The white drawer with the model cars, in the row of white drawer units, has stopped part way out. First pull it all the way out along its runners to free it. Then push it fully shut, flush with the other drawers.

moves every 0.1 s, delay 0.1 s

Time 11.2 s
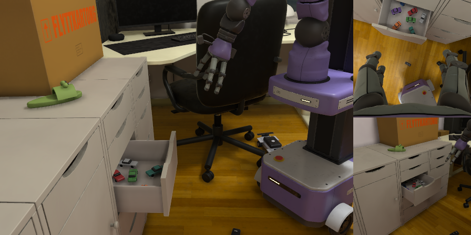C524 R527581514458591497482495598126t518426647i518574647m482574647r482426647e603459532

hold
R499501499501499500500t500506500i500494500m500494500r500506500
R497504498501497500500t500512500i500489500m500489500r500511500
R493509496503494500500t500511500i500489500m500489500r500511500
R489515494505491500500t500509499i500489499m500489499r500511499
R486519491506488500500t500506500i500489500m500489500r500511500
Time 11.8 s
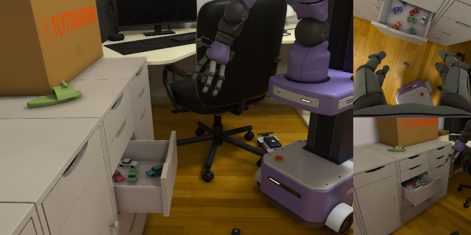C524 R524585512459591497473490596106t518439647i518561647m482561647r482439647e598461528

R484522490507486501500t500505500i500489500m500489500r500511500
R483523488508485501500t500506500i500488500m500488500r500512500
R482523487508485500500t500507500i500489500m500489500r500511500
R482523488508485500500t500508500i500490500m500490500r500510500
R482523488508485500500t500508500i500495500m500495500r500505500
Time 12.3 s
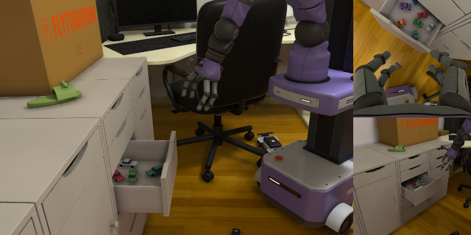C524 R514599505459591499445476580077t518450647i518543647m482543647r482457647e584470514

R482522487508485500500t500508500i500496500m500496500r500504500
R482522488508484500500t500504500i500499500m500499500r500501500
R483523488508484500500t500505500i500486498m500486498r500514498
R483523489508485500500t500501500i500499500m500499500r500501500
R483522489507485500500t500503500i500497500m500497500r500503500
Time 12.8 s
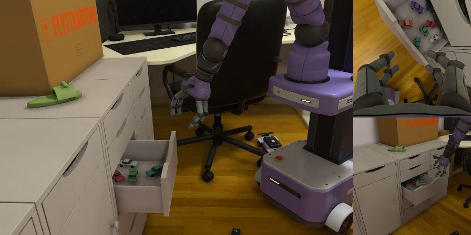C524 R505610499459591501427466559061t518457647i518535646m482535646r482465646e573482504

R484522490507485500500t500502500i500506501m500506501r500494501
R484523492508485500500
R485524492508484500500i500503500m500503500r500497500
R485524494508484500500
R485524496508485500500
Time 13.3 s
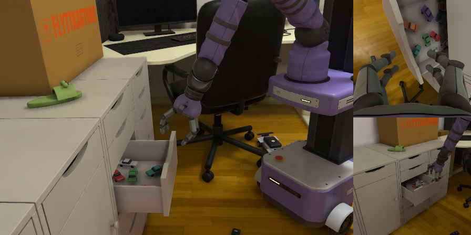C524 R496624494458591502413459529065t518459647i518540647m482540647r482460647e565495497

R488521497507487500500
R491517499505489500500
R493512500504492500500
R496508500503495500500
R498504500
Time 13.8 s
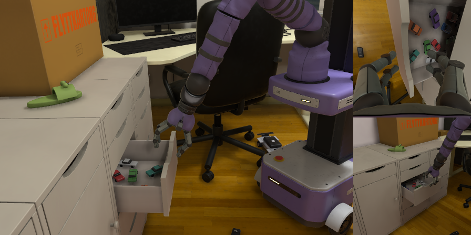C524 R492633493458591504410458508065t518459647i518540647m482540647r482460647e560504494

R499501500500499500500
hold
hold
hold
R500500500i500499500m500499500r500501500
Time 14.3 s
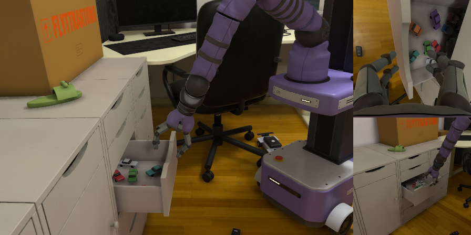C524 R491633493458591503410458508065t518459647i518540647m482540647r482460647e560504494

R500505500t500505500i500495500m500495500r500505500
R501511501
R501517501t500505500i500495500m500495500r500505500
R500520500t500505500i500495500m500495500r500505500
R500521500t500505500i500495500m500495500r500505500
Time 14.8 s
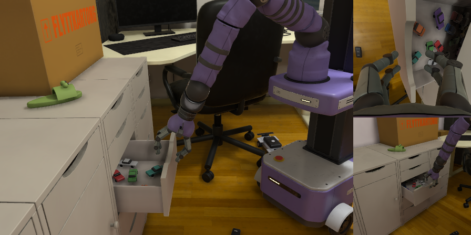C524 R491641493458591503410458508052t518466647i518534647m482534647r482466647e559510489

R500518500t500505500i500495500m500495500r500505500e500520487
R500514500t500505500i500495500m500495500r500505500e501516489
R500509500t500505500i500495500m500495500r500505500e501510493
R500505500t500506500i500495500m500495500r500505500
R500502500t500506500i500495500m500495500r500505500
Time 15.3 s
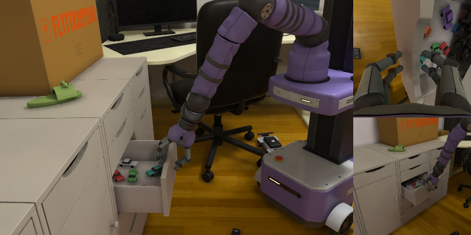C524 R492647493458591503410458508039t518473647i518528647m482528647r482472647e560518485

Rt500505500i500495500m500495500r500505500
Rt500506500i500495500m500495500r500505500
R503500500t500505500i500495500m500495500r500505500
R507500500t500505500i500495500m500495500r500505500
R514500498t500506500i500499500m500499500r500505500
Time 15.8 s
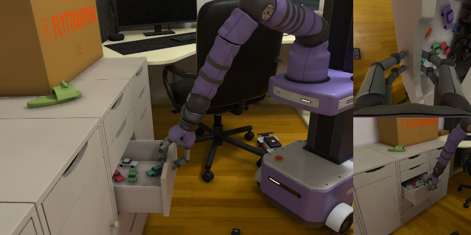C524 R493647493458591503410458508026t518482647i518523648m482523648r482480647e561518483

R523500497t500505500r500505500
R532500496t500500499r500505500
R538500495r500505500
R543500494t500498500r500506500e537505469
R546500494t500501500i500496498m500496498r500502499e542504469
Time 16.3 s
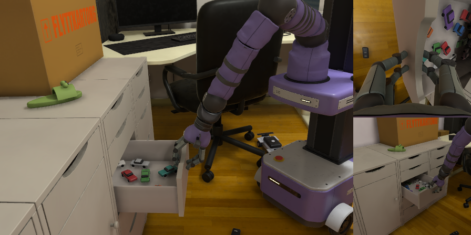C524 R509647492458591503410458508027t518483646i518526648m482526648r482485647e576519471

R548500494t500512496i500479493m500479493r500517493e542504473
R548500494t500523489i500463483m500464483r500531482e543503476
R548499494t500527485i500455475m500455475r500540473e543503479
R547499494e544503482
R542499495e541503485
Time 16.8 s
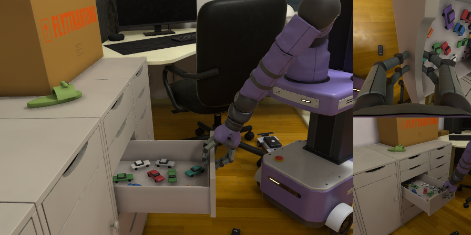C524 R537647489459591503409458508020t518488645i518523647m482523647r482487646e598521459

R536499496
R529499497
R523499497
R516499498
R511499499
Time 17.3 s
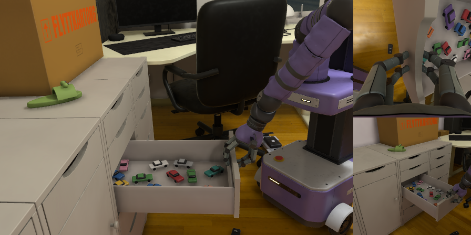C524 R549647488459591503409459508020t518488645i518523647m482523647r482487646e611521456

R508499499
R506499499
hold
hold
R501499500t500512495i500475491m500475491r500522490
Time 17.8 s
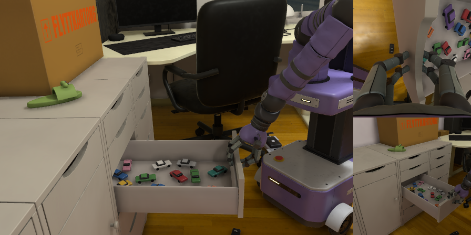C524 R551647488459591503409459508020t518488645i518524647m482524647r482487646e613521456

R499498500t500499500i500499500m500499500r500501500
R499493500i500501500m500501500r500499500
R499486500t500499500i500502500m500502500r500499500
R502478500t500499499i500502499m500502499r500499499
R506475500t500499499i500503500m500503500r500499499e513475508
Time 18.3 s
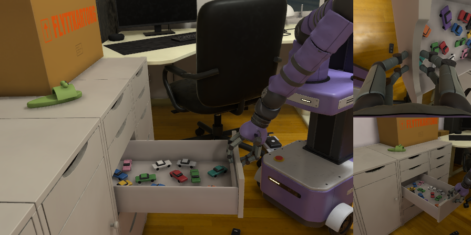C524 R552640488458591503410458508025t518485645i518526647m482526647r482485646e614515458

R513478499t500489501i500507500m500508500r500488500
R518485498t500486502i500508500m500508500r500486501
R521493497i500505500m500505500
R523502497t500493501i500500499m500500499r500493500
R521512498t500497500
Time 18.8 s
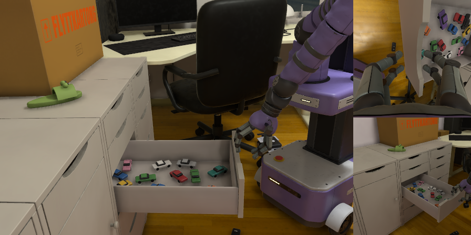C524 R561635487458591503410458508045t518471647i518532647m482533647r482471647e625508460

R516520498m500498500
R508524499i500499500
R501524500
R494521501e493525492
R489516501e490520494
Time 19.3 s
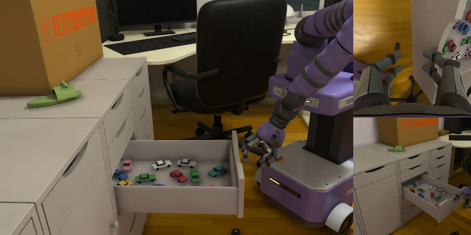C524 R564648487458591504410458508045t518470647i518531646m482531647r482470647e628522455

R486508502e488512497
R483502502500500501500e486505499
R477501502m500501500e479503500
R469500503500500501500
R461499505500500502500i500502501m500502500
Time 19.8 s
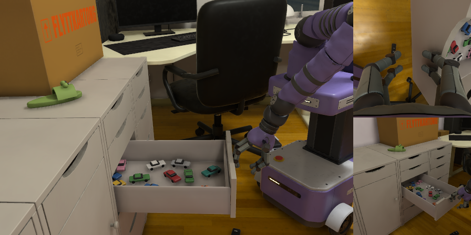C524 R551650488456590504411456507043t518470647i518529646m482529647r482470647e619526454

R457499506500500502500
R454499507500500502500i500503501m500503500
R453499506500500502500i500504500m500504500e464505507
R454499505500500502500
R454498505500500503500m500504500
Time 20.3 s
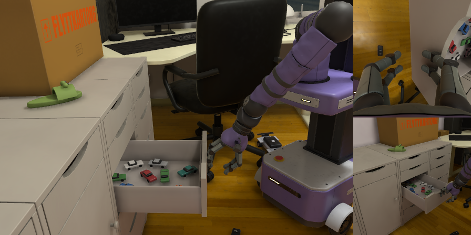C524 R530650490453588504412453507044t518470647i518529647m482529646r482470647e600529457

R454498505i500504500m500504500
R454499505500500502500
R454499506500500503500i500504500m500504500e469505514
R455499506m500504501e471506514
R455498506500500502500e471504516
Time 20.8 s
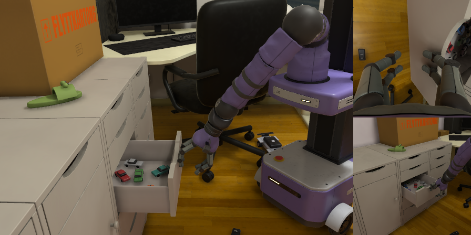C524 R505650492450586504414449507045t518470647i518530646m482530646r482470647e582531464

R455499507500500503500e468503520
R455500507501500503500e468503522
R456499506e469504523
R459499505500500502500e472503523
R463499505e474504523
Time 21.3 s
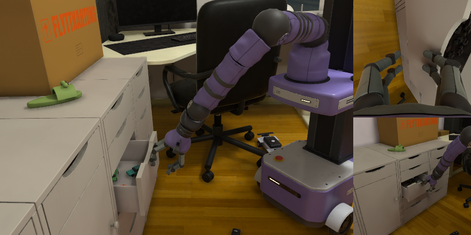C524 R479650494445584505417445507046t518470647i518531646m482531647r482470647e565532475

R470500504500500502500e478503521
R475500503i500502501m500502500e482501519
R480500502i500501501e486501516
R484500502m500501500e488503513
R487500501500500501500i500500501e490501512
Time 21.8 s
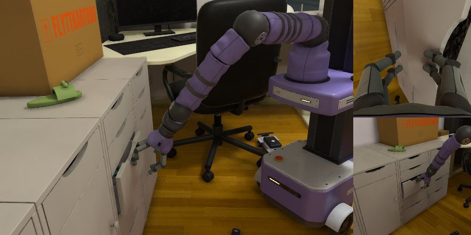C524 R467650495444583505418444507047t518470647i518532647m482532647r482470647e555534484

R489500501i500499500m500500499e491501511
R490500501
R491500501
R492500501m500500501
R494500501i500500499
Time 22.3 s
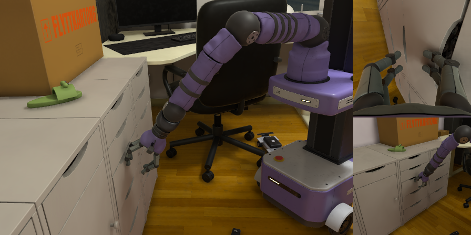C524 R462649496443582505418443507044t518470647i518530647m482530646r482470647e551534489

R496501501500500500500m500501501
Ri500504500
Ri500506501m500505501
Ri500507501
R500502499t500498500i500509501m500508501r500498500
